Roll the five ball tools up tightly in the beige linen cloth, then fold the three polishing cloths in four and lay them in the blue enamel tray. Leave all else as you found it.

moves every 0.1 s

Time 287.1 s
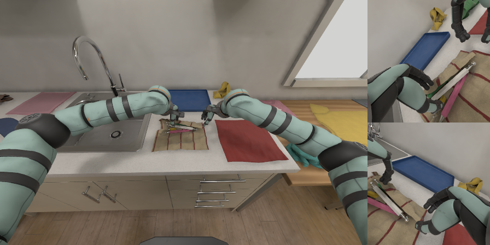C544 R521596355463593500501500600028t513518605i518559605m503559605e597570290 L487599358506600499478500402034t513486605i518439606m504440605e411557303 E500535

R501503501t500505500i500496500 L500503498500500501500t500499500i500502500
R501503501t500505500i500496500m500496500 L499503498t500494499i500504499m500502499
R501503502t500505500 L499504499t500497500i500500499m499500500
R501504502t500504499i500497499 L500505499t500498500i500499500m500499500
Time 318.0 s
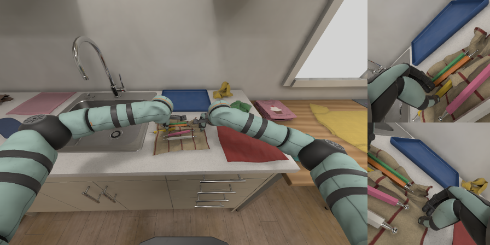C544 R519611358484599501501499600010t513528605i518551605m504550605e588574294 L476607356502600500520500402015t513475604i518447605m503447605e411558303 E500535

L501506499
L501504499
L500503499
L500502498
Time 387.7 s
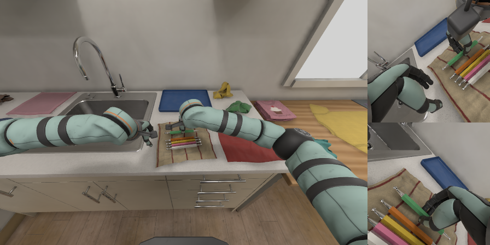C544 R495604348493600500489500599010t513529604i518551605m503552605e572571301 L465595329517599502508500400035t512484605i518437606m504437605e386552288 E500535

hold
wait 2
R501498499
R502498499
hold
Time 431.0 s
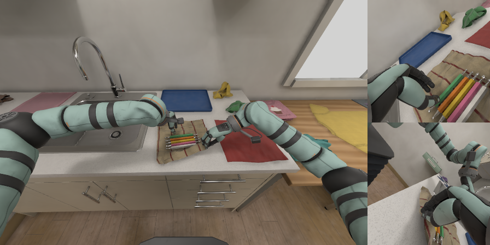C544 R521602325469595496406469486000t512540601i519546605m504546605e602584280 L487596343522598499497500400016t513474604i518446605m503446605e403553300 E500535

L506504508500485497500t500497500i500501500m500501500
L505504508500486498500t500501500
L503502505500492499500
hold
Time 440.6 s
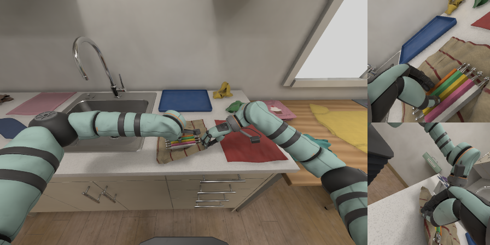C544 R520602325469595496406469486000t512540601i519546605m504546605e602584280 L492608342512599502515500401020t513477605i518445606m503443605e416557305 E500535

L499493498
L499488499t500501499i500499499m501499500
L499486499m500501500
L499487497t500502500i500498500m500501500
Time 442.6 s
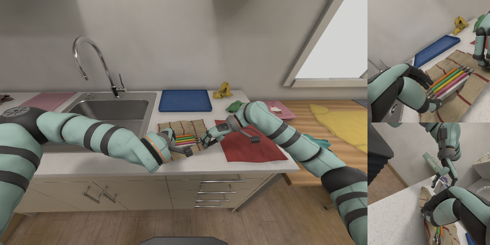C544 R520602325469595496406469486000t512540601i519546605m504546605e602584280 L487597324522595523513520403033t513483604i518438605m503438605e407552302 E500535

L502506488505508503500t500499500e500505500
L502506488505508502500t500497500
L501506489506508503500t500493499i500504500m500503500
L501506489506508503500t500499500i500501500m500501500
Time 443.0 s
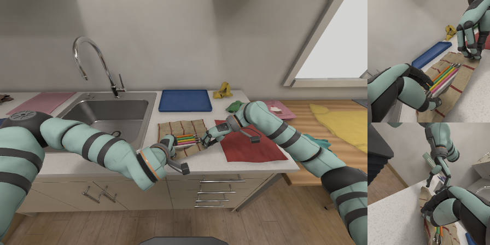C544 R520602325469595496406469486000t512540601i519546605m504546605e602584280 L488600320521594528502528404028t513480604i518440605m503440605e407554302 E500535

L502506489505508502500t500502500
L501508493
L500510497
L500511499500500501500
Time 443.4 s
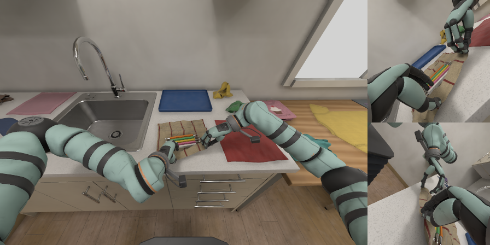C544 R520602325469595496406469486000t512540601i519546605m504546605e602584280 L488603317521593531493533406027t513480604i518441605m504441605e407559301 E500535

L499511500
L499508500
L500505499
L500504499
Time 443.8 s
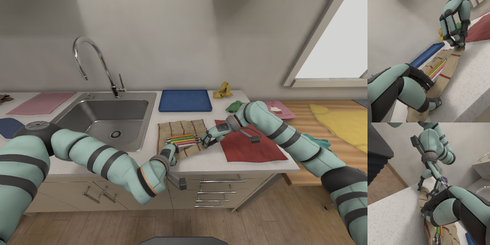C544 R520602325469595496406469486000t512540601i519546605m504546605e602584280 L488608317521593531492533406027t513481604i518441605m504441605e407562301 E500535

L499503500
L499501502
L499500503
L499499503t500496500i500502500m500502500e499495500
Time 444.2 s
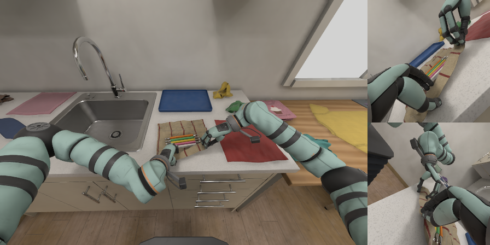C544 R520602325469595496406469486000t512540601i519546605m504546605e602584280 L488610318521593531493533406027t513481604i518441605m504441605e407563301 E500535

L499499503t500498500i500501500e499493501
L500499503t500496500i500502500e499495501
L500498504t499500500e498499500
L499498504t500498500i500502500m500501500e497499499
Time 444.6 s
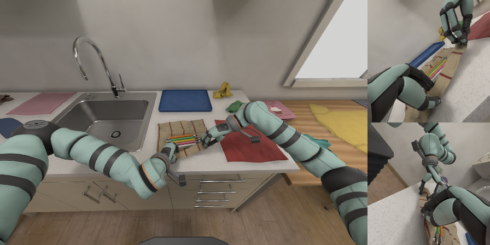C544 R520602325469595496406469486000t512540601i519546605m504546605e602584280 L488610320521593531492533406022t513477604i518443605m504442605e406561301 E500535

L499499504t500501500i500501500
L499499504
L499499503t500501500
hold
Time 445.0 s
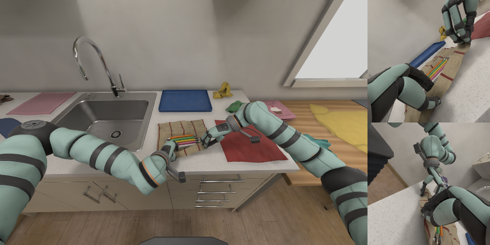C544 R520602325469595496406469486000t512540601i519546605m504546605e602584280 L488610322521593531492533406022t513478604i518444605m504443605e406560301 E500535

hold
hold
L500498497t500502500i500498500m500498500
L501498495t500504500i500496500m500497500
L501498494m500497500
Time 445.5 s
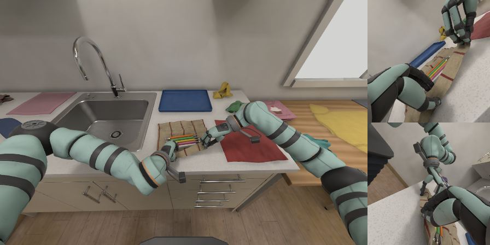C544 R520602325469595496406469486000t512540601i519546605m504546605e602584280 L488610322521593531493533406025t513480604i518442605m504442605e406561301 E500535

L501498494t500503500m500497500
L502497495t500504500i500496500m500496500
L504496495t500503500i500497500m500497500
L504495494t500505500i500494500m500495500
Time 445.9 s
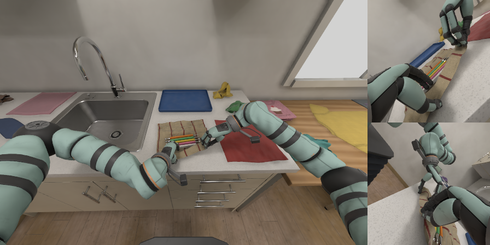C544 R520602325469595496406469486000t512540601i519546605m504546605e602584280 L489610320521593531493533406033t513483604i518438605m503438605e407562301 E500535

L505496495t500503500i500498500m500498500
L509497499t500504500i500497500m500496500
L513498502m500498500e513498506
L515499503t500503500i500497500m500497500
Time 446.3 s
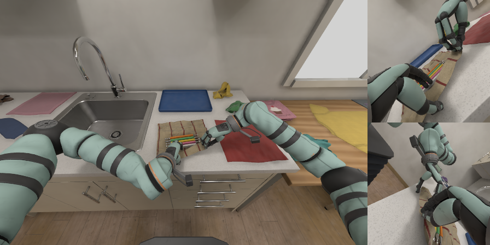C544 R520602325469595496406469486000t512540601i519546605m504546605e602584280 L493609319521593531493533406042t512488604i518434605m503433605e412562303 E500535

L515499503
L515498503i500498500m500498500
L515498503t500502500i500498500m500498500
L514499503
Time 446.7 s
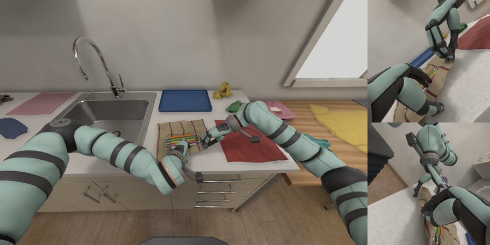C544 R520602325469595496406469486000t512540601i519546605m504546605e602584280 L500609321520593531493533406046t512490604i518431605m503431605e419563305 E500535

L513499503
L507499504
L500499506e499494501
L497498507e496494500
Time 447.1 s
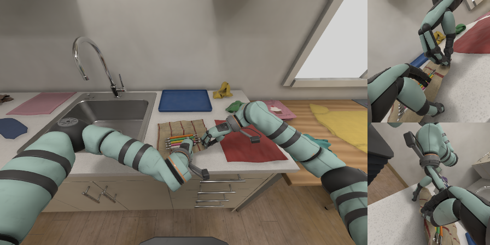C544 R520602325469595496406469486000t512540601i519546605m504546605e602584280 L504609324520593531493533406048t512491604i518431605m503430605e421562305 E500535

L497498507e495497499
L497498507e496498499
L498499507e496498500
L498499507e496498500
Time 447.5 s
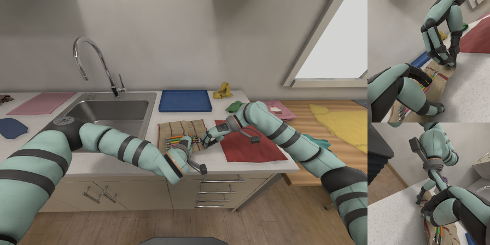C544 R520602325469595496406469486000t512540601i519546605m504546605e602584280 L503609327521593531492533406048t512491604i518431605m503430605e420561305 E500535

L497498507e496497500
hold
L499499500
hold
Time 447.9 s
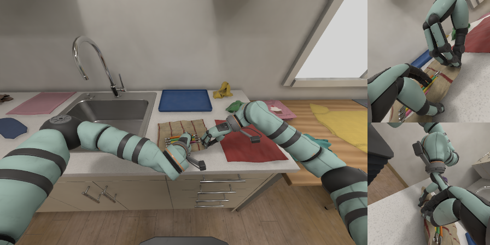C544 R520602325469595496406469486000t512540601i519546605m504546605e602584280 L502609329521593531493533406048t512491604i518431605m503430605e419560305 E500535

hold
L499496497t501498500i500501500
L499494496i500503500m500503500
L499494496t501495500m500502500
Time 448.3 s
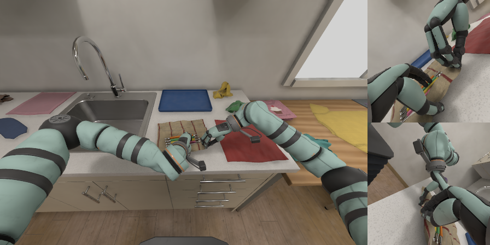C544 R520602325469595496406469486000t512540602i519546605m504546605e602584280 L502607329521593531493533406045t513489604i518432605m503432605e419560305 E500535

L499494496t500498500m500502500
L499494496t500497500i500502500
L499493497t500492499i500506499m500503499
L498493498t500499500i500501500m500501500
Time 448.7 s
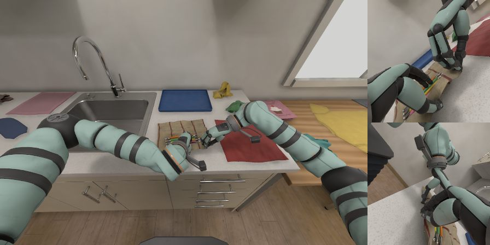C544 R520602325469595496406469486000t512540602i519546605m504546605e602584280 L502605328521593531493533406036t513484604i518437605m503434605e419559305 E500535

L497494499t500494500i500504500m500503500
L497494499t500502501i500500501
L498494499t500498500i500502500m500501500
L498494499t500502500i500500501m500502500
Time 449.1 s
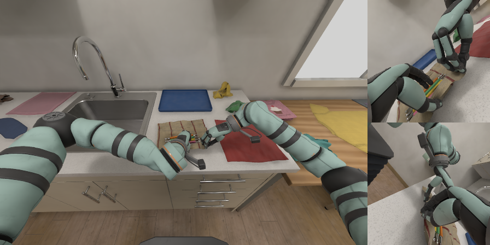C544 R520602325469595496406469486000t512540602i519546605m504546605e602584280 L501604328521593531493533406034t513483605i518437605m503436605e418558305 E500535

L498494499t500501500i500501500
L497495501i500499500
L497495503i500500499
L496495503
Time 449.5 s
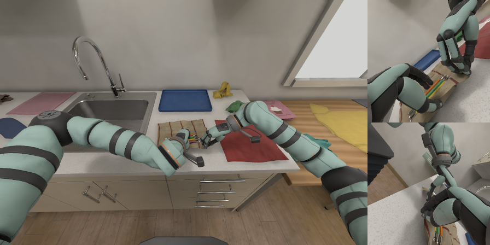C544 R520602325469595496406469486000t512540602i519546605m504546605e602584280 L500602329521593531492533406034t513484604i518437605m503437605e417556305 E500535

L496496503
L498497502
hold
Li500500501
hold
L499499498i500499500
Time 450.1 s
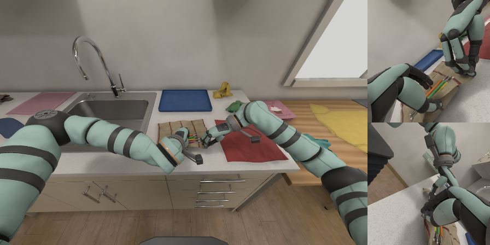C544 R520602325469595496406469486000t512540602i519546605m504546605e602584280 L499601330521593531493533406034t513484605i518437606m503437605e416556305 E500535

L496500497t500499500i500501500m500501500
L494501496m500499500e494497499
L493501496t500495500i500504500m500501500e494498498
L493502497t500498500i500502500m500502500
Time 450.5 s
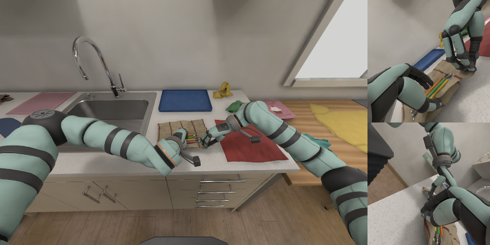C544 R520602325469595496406469486000t512540602i519546605m504546605e602584280 L498602329521593531492533406033t513483605i518438605m503437605e414555304 E500535

L493502496t500496499i500503499m500502500
L493502496t499500500i500501500m500502500
L493502496t500501500
L493502496i500499500
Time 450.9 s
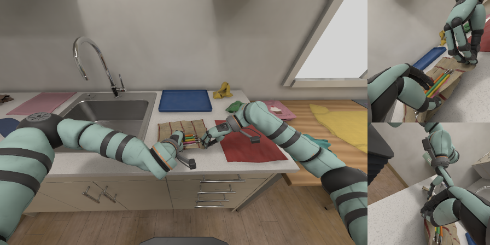C544 R520602325469595496406469486000t512540602i519546605m504546605e602584280 L495604328521593531492533406027t513480604i518441605m504440605e411557303 E500535

L493502497
L493502497
L493501497
L493501497
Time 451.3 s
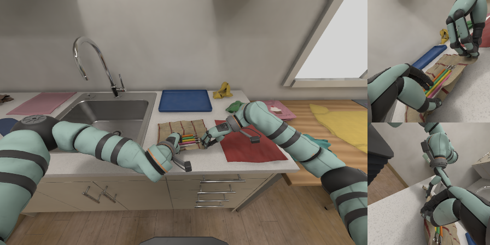C544 R520602325469595496406469486000t512540602i519546605m504546605e602584280 L492605327521593531493533406028t513481604i518440605m504440605e408558302 E500535

L493502496
L493502496
L493502497
L494501497
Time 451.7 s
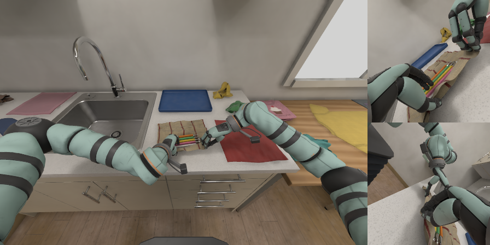C544 R520602325469595496406469486000t512540602i519546605m504546605e602584280 L489607326521593531493533406028t513481604i518440605m504440605e405558301 E500535

hold
L499499499
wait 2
L499499498t500498500i500502500m500502500
L499499497t500496500i500501500m500501500
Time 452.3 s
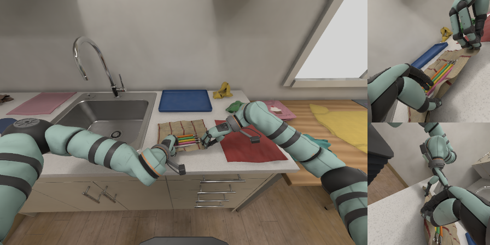C544 R520602325469595496406469486000t512540602i519546605m504546605e602584280 L488607326521593531493533406028t513481604i518441605m504441605e405559300 E500535

L499499496t501486497i500508499m500504499
L500499496t500497500i500503500m500504500
L500499496t499498501i500503501m500504501
Lt499501502i500502501m500504501
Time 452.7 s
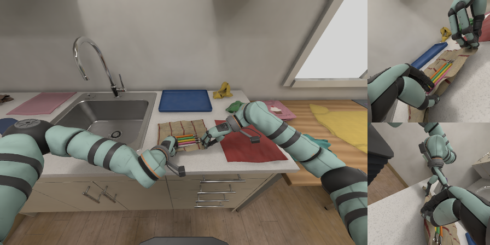C544 R520602325469595496406469486000t512540602i519546605m504546605e602584280 L488607325521593531493533406017t513474604i518445605m504445605e405559300 E500535

L499499497t500498500i500504500m500505500e500498500
L499500496t501492498i500506499m500504499e500497501
Lt502482494i499512496m500506498
L500499497t500497500i500504500m500504500
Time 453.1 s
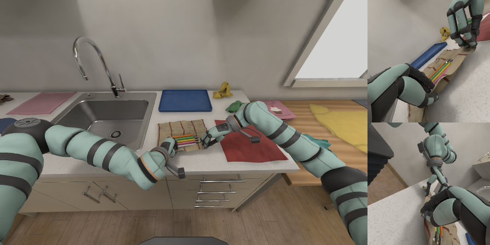C544 R520602325469595496406469486000t512540602i519546605m504546605e602584280 L488607324521593531492533406002t514467603i517453604m504450605e405559300 E500535

L500498497t499501502i500502501m500504501
L500499497t499507502i501496501m500503501
L500499497m500505500
Lt500504500m500505500
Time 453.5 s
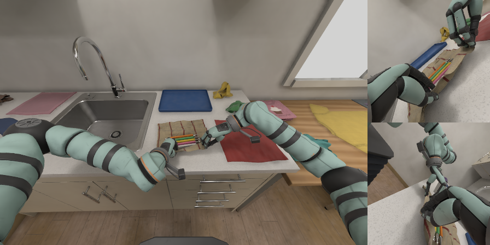C544 R520602325469595496406469486000t512540602i519546605m504546605e602584280 L488608323521593531493533406004t513469604i518452605m504455605e405559300 E500535

Lm500505500
Lm500505500
Lt501487496i499507498m500503498
Lt503475490i499515494m500506495
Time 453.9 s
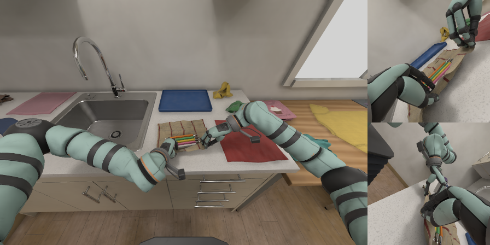C544 R520602325469595496406469486000t512540602i519546605m504546605e602584280 L488608323521593531493533406001t513470604i518451605m504461605e405559300 E500535

Lt504470485i499519491m501507494
hold
Li499517492
Lm502506497
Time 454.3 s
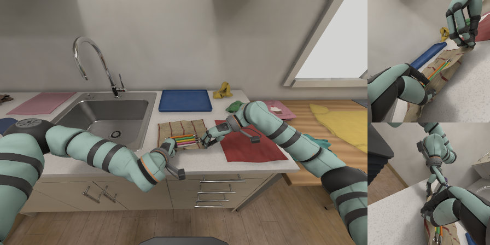C544 R520602325469595496406469486000t512540602i519546605m504546605e602584280 L488608323521593531493533406000t514461602i516453604m503463602e405559300 E500535

Lt503479488i500519491
Li499520491m501504498
hold
Lt502479488m501503499
hold
Li499521490
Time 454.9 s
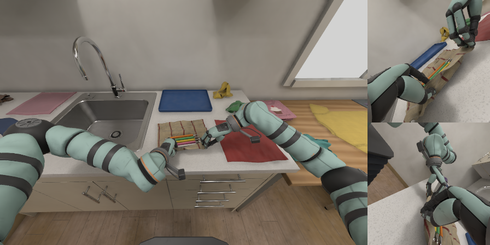C544 R520602325469595496406469486000t512540602i519546605m504546605e602584280 L488608323521593531493533406000t514460601i517452605m504467601e405559300 E500535

Lt502478488m501504498
Lt502478487
hold
R500498500 L499497499i497522489
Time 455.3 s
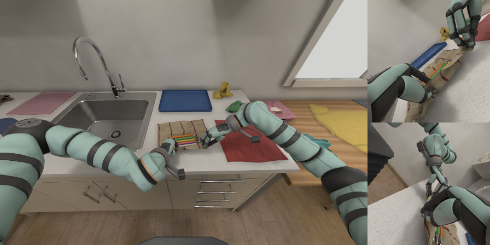C544 R520602325469595496406469486000t512540602i519546605m504546605e602584280 L488607323521593531493533406000t515459601i519452606m504468602e405559300 E500535

R499496502 L499495499
R498495503 L499494500
R499495504 L499493500
R499495505499500499500 L499493501498500499500
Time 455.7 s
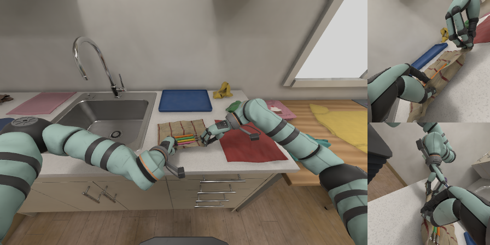C544 R520600327470595495406469486000t512540602i519546605m504546605e601583281 L487605323521593531493533406000t515459601i519452606m504468602e405558300 E500535

R499495504497500497500 L499494502495500499500
R498495504495500495500 L499494503492500499500
R498495504495500494500 L499494504491500498500
R498496504495500494500 L498494504491500498500
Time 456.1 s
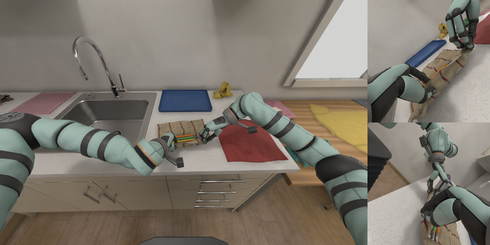C544 R520599329477597488404475488000t512540602i519546605m504546605e598579285 L487604325523595519493521403000t515459601i519452606m504468602e402553299 E500535

R498495504495500495500 L499495503491500499500
R499496503496500496500 L499495502493500499500
hold
hold
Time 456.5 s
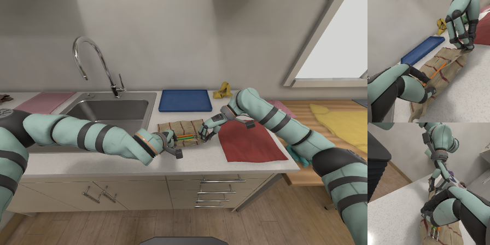C544 R520598330481597484403479489000t512540602i519546605m504546605e596576288 L487602326524596511493513401000t515459601i519452606m504468602e401550299 E500535

R500498498 L500498499
hold
Rt504522487
Rt503516492i498485493m499493496
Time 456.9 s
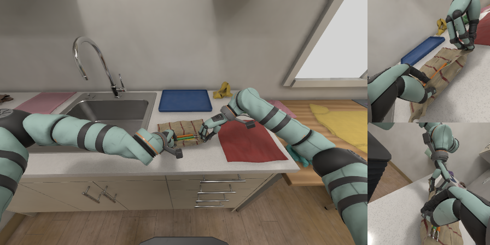C544 R520598330481597484403479489000t512540602i519546605m504546605e596576288 L487602326524596512493514401000t515459601i519452606m504468602e401550299 E500535

Rt501502499i498495497m499499498
Rt501490503i500503500m500503500
Rt501487503i501504500m501504500
Rt502487503i501504500
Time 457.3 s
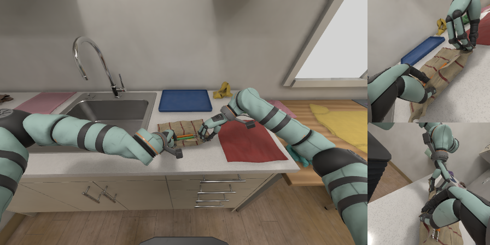C544 R520598330481597484403479489005t512531604i518549605m504550605e596576288 L487602326524596512493513401000t515459601i519452606m504468602e401550299 E500535

Rt501493501
Rt500494500i500505500m500505500
hold
hold
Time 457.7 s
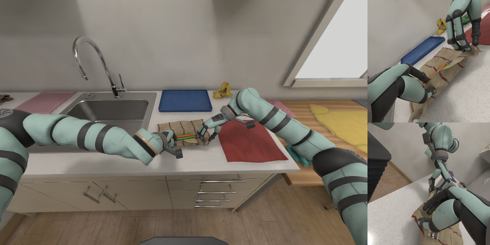C544 R520598330481597484403479489017t513524604i518554605m504554605e596576288 L487602326524596512493513401000t515459601i519452606m504468602e401550299 E500535

Rt500498500i500502500m500502500
Rt500495500i500505500m500505500
hold
hold
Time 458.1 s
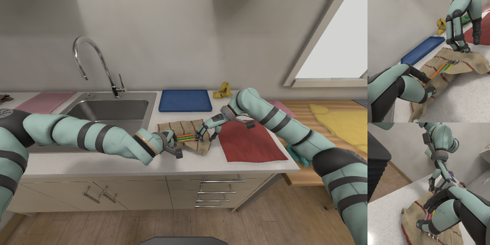C544 R520598330481597484403479489025t513521604i518558605m504558605e596576288 L487602326524596512493514401000t515459601i519452606m504468602e401550299 E500535

Ri500502500m500502500
R501495499t500497500i500503500m500503500
R502491499
R503489499t500496500i500503500m500503500
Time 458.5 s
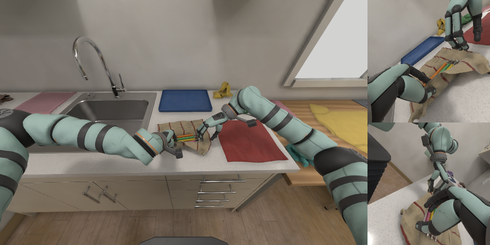C544 R520596330481597484403479489032t512517604i518562605m504562605e597575289 L487602326524596512493514401000t515459601i519452606m504468602e401550299 E500535

R504489498
R504489498t500496500i500504500m500504500
R503489499i500503500m500503500
R501492499500504500500
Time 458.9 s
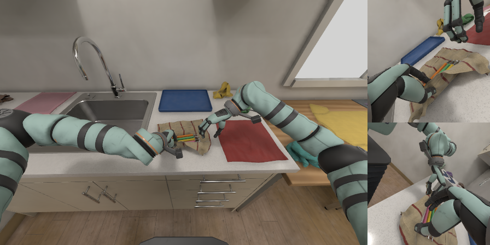C544 R522592330481597484403479489039t512514604i518565605m504565605e598572289 L487602326524596512493514401000t515459601i519452606m504468602e401550299 E500535

R499496498499508500500
R498498497499510500500
R497498498499511500500
R497499498499511500500
